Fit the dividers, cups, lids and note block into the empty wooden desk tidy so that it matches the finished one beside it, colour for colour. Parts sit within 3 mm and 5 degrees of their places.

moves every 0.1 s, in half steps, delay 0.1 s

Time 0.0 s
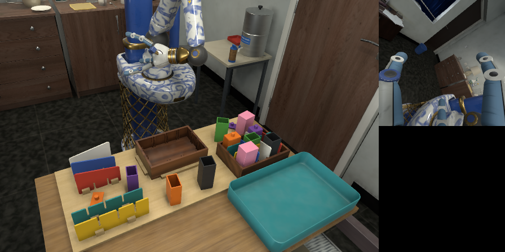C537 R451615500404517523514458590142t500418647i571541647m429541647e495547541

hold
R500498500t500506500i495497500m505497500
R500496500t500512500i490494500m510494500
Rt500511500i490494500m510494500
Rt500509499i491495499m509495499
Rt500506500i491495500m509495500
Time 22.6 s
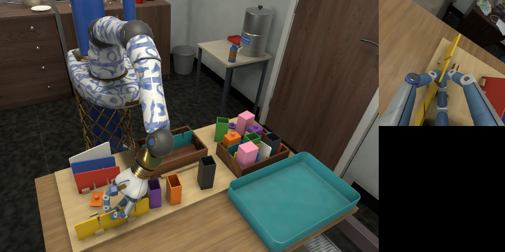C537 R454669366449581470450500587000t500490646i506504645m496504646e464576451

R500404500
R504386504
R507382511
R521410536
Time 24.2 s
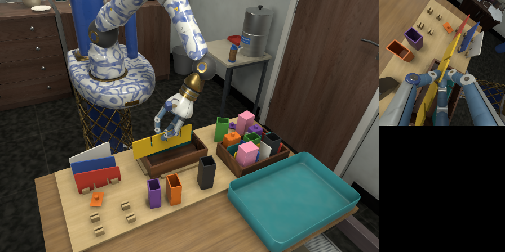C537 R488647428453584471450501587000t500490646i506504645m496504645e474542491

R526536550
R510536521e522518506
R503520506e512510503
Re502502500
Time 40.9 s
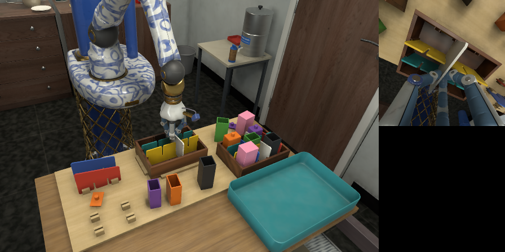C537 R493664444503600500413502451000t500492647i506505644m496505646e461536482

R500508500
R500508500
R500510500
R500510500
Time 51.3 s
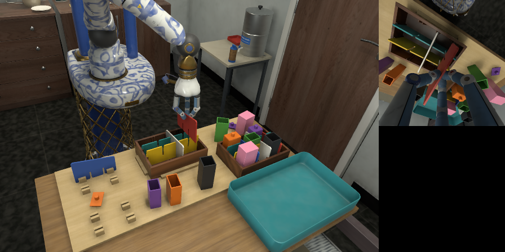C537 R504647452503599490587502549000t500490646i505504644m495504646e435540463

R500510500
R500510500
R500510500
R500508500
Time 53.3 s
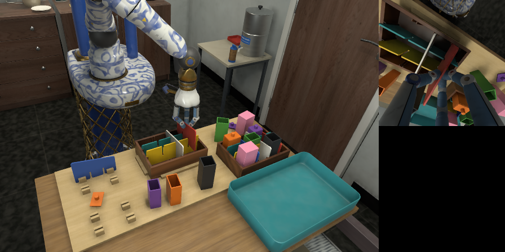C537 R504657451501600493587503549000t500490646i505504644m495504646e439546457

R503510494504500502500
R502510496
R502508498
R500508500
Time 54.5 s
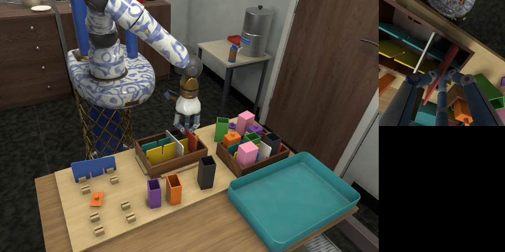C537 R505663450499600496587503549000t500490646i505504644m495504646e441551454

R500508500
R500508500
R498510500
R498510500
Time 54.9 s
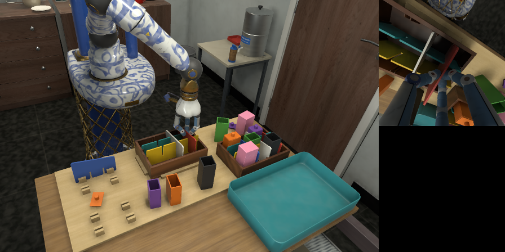C537 R505666450499600496587503549000t500490646i505504644m495504646e442552453

R500510500
R500510500
R500508500
R500504502
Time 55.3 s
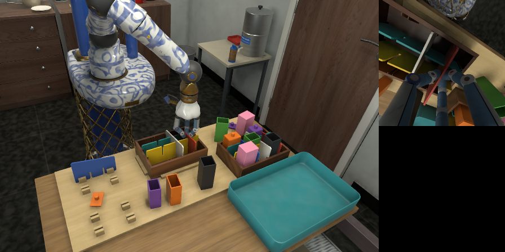C537 R505668450499600496587503549000t500490646i505504644m495504646e443553453

R500504502
hold
hold
R500502500t500514492i485491489m516490488
Rt500501499i498499499m502499499
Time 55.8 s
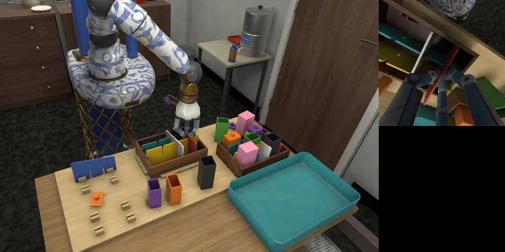C537 R505668450499600496587503549000t500490646i505504644m495504646e443553453

Rt500499500i501500500m499500500
Rt500499500i501500500m499500500
Rt500499500i501501500m499501500
R498496500t500498500i501501500m498501500
R498478500t500498499
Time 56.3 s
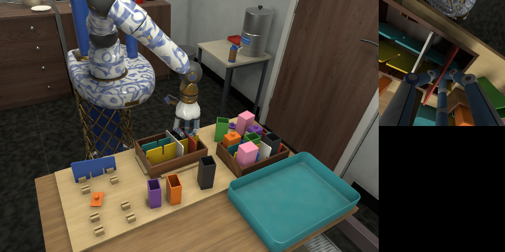C537 R505668450499600496587503549004t500487646i508505645m494505646e443553453

R498452500m498500499
R494418497500502500500t500501499
R485400493496508498500t500501500i501500500m497501500e451442534
R452420478487528489500t500501501i503501501m496502501
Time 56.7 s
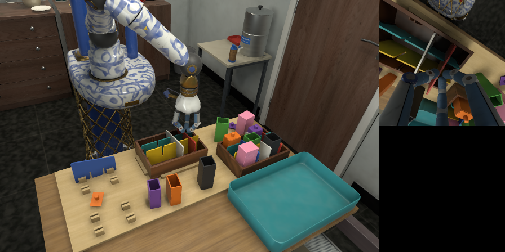C537 R504656450500600495588502548007t500486645i508506645m492506645e436544458

R417456463480550480500t500499501i504501501
R394490455476562474500
R392508452476562472500
R407512460482552474500m499500500
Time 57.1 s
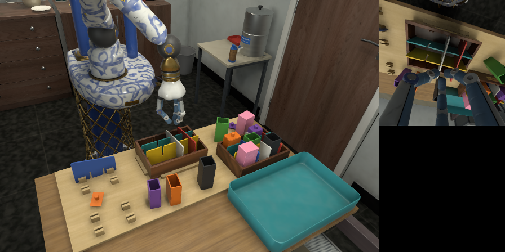C537 R487648442511597478599493515012t500486646i512507646m488508646e425528476

R425510467488542477500e497474552
R434510470490538479500e505484537
R427512468492542481500e490492517
R411514462494550481500e453504490
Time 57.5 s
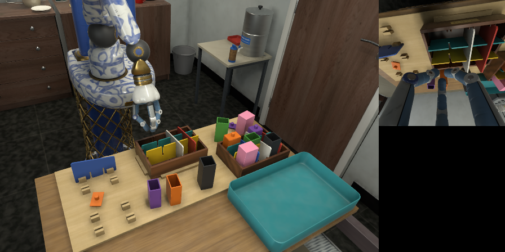C537 R472650435518592466597478490013t500485646i512507646m488507646e425524483

R398516453496560480500
R394514447498564482500
R394514447497564484500
R394516449497562486500
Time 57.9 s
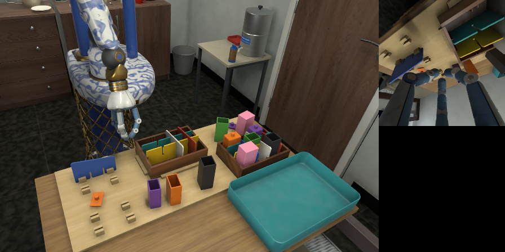C537 R449653425514589456578463449013t500485646i512507646m488507646e408528479

R402514453497556486500
R425510463497544490500
R454506478497528494500
R481502490498514498500
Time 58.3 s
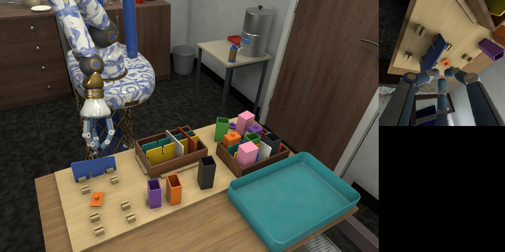C537 R430656417505587451551456426013t500485646i512507646m488507646e396532476

hold
hold
hold
R500500500
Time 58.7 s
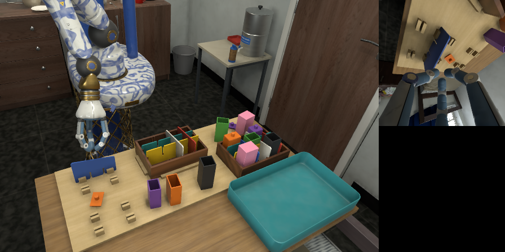C537 R429656416504587450548455425013t500485646i512507646m488507646e396532476

R498504500506500503500t500494500i505503500m495503500
R498504498514500503500t500493500i507504500m493504500
R500506498522500504500m494503500
R503502494522500502500
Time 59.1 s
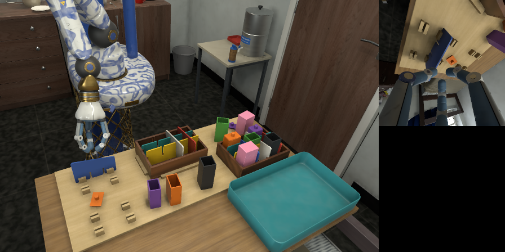C537 R428657416502590456549461422024t500480646i517510646m483510646e400531476

R503498488520500502500e537496493
R501512486532500503500e481526466
R503538486554500505500
R509554493558500503500
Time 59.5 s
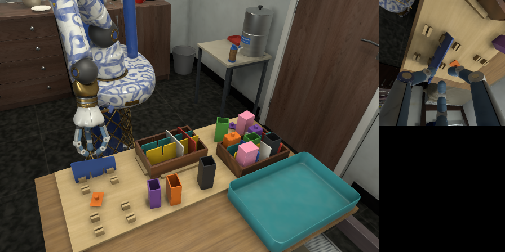C537 R428661414499598482549484414028t500478646i519511646m481511646e402536468

R508558497538500501500
R504546502516500501500
R500522502
hold
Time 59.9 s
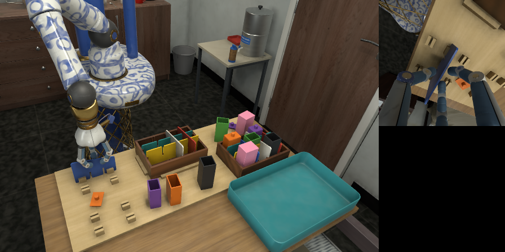C537 R429670414499600500549500413028t500478646i519511646m481511646e398547458

hold
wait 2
Rt500502500i498499500m502499500
Rt500504500i496498500m504498500
Rt500504500
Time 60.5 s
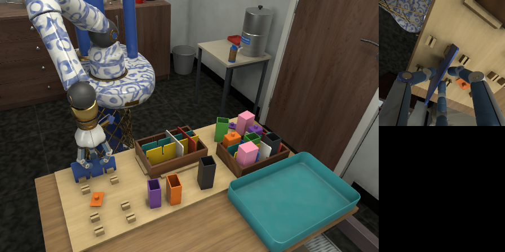C537 R429670414499600499549500413027t500479646i519511646m481511646e398546458

Rt500504500i496498500m504498500
Rt500504500i496498500m504498500
Rt500504500i496498500m504498500
Rt500504500i496498500m504498500
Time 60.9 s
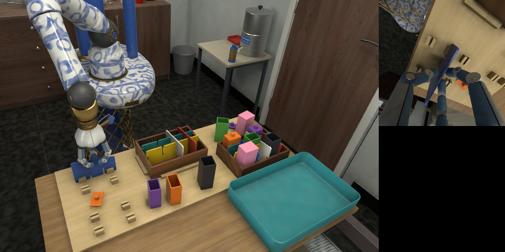C537 R429670414499600499549500413016t500485646i514508646m486508647e398546458

Rt500504500i496497500m504497500
Rt500504500i496497500m504497500
Rt500504500i496497500m504497500
Rt500499500i500499500m505497500
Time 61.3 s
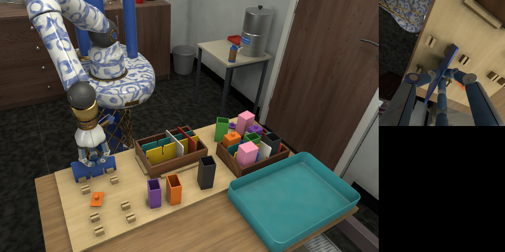C537 R429670414499600499549500413007t500488647i510506647m490506647e398546458

Rm505496499
Rt500503499i498498499m502498499
Rt500513494i486492492m513492491
Rt500522488i475486482m523486481
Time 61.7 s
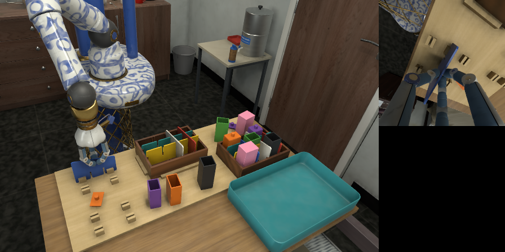C537 R429670414499600499549500413005t500488647i509505647m493505647e398546458

R500500500t500526483i471483475m529482473
R500496500i473483476m527482474
R500476500500498500500i473483476m527483475
R504448500500496500500
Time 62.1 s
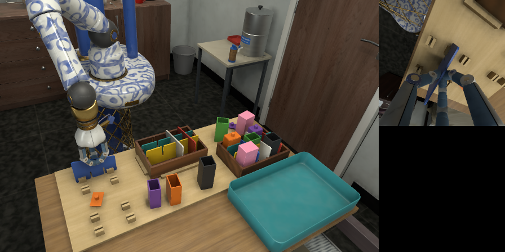C537 R429669414499600499549500413000t500491646i506504645m495504645e398545459

R514416505500488498500
R527396512498476498500e495452556
R550404526498456500500e504456551
R571426538498436500500
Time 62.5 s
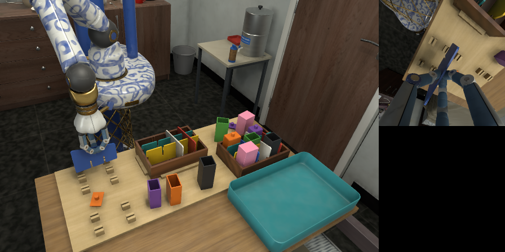C537 R432654415499600498557499418000t500491646i506504645m495505645e397538467

R585456541498426500500
R589478544498424500500
R589490544496424500500
R586492546496424500500e515506485
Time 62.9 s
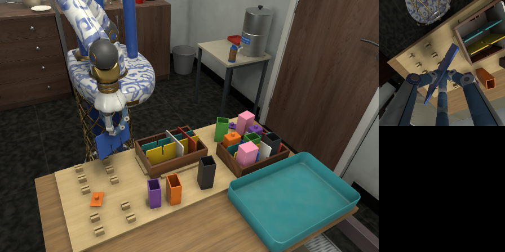C537 R451643424500600496592498461000t500491646i506504645m495505645e403533471

R587492544496422500500
R587492544496422500500
R587498544496424500500
R581506541496430502500
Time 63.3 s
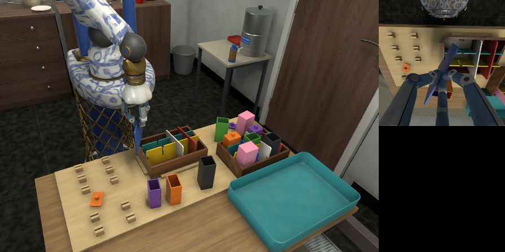C537 R467642432502600494600499509000t500491646i506504645m495505645e406535468

R560518531496446502500
R538526519498466500500
R517520510500484500500
R506508503
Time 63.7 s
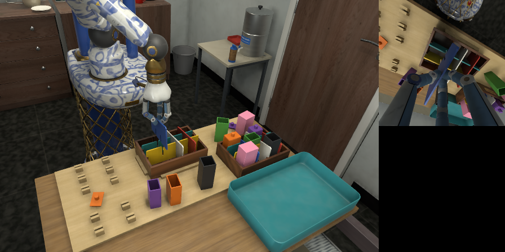C537 R481646438503600492587501549000t500491646i506504645m495505645e414539462

hold
hold
hold
R500502500498502500500
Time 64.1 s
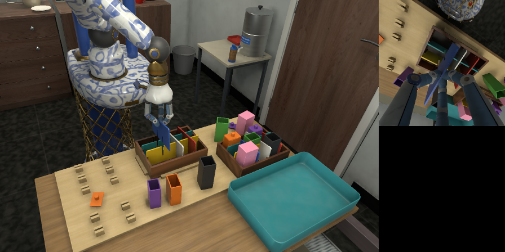C537 R481646438503600492587501549000t500491646i506504645m495505645e414539461

R500506500496502502500
R500510500496502502500
R500510500
R500508500
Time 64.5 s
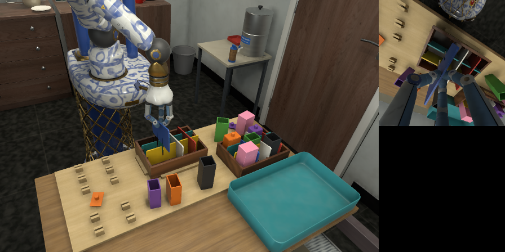C537 R481648438502599490588503548000t500491646i506504645m495505645e415539462

R498508500e499508492
R498510500
R500510500
R500510500
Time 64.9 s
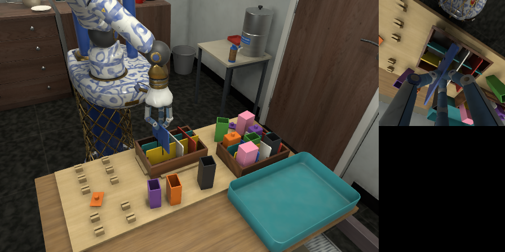C537 R481650438502599490588503548000t500491646i506504645m495505645e415540460

R500510500
R500510502
R500508502
R500508500
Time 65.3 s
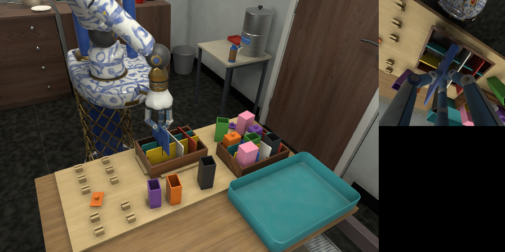C537 R481652439502599490588503548000t500491646i506504645m495505645e416541459

R500510500
R500510500
R500510500
R500510500
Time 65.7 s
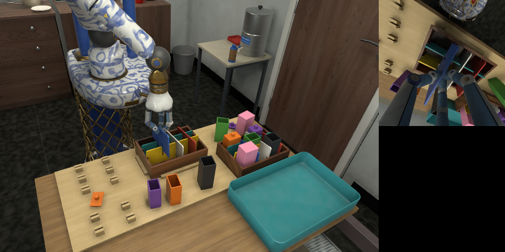C537 R481654438502599490588503548000t500491646i506504645m495505645e417542459

R500510500
R498506502
R498504504502500502500
R500504502504500502500
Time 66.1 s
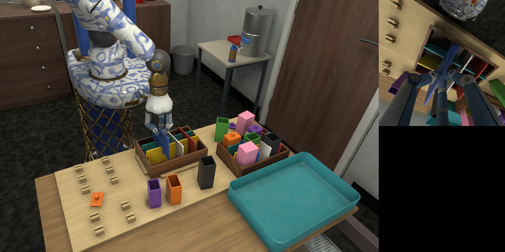C537 R481656439502600491588503548000t500491646i506504645m495505645e418543458

R502506498506500503500
R502506496506500503500
R503508494508500505500
R503508494506500505500
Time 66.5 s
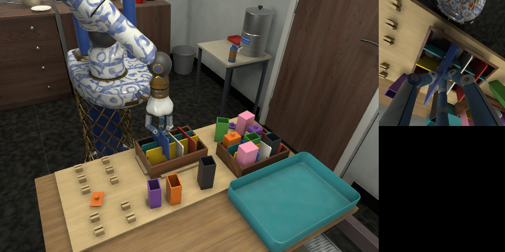C537 R481658438499600495588503548000t500491646i506504645m495505645e418546455

R503510494504500502500
R502510498
R500510498
R500508500
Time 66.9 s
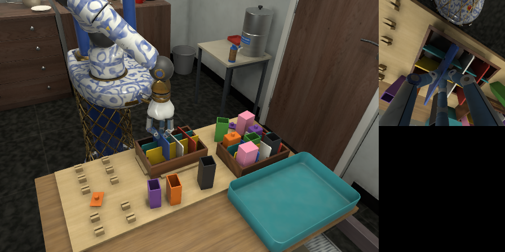C537 R482660437498600497587503548000t500491646i506504645m495505645e419548453

R500508500
R500510500
R500510500
R500508500
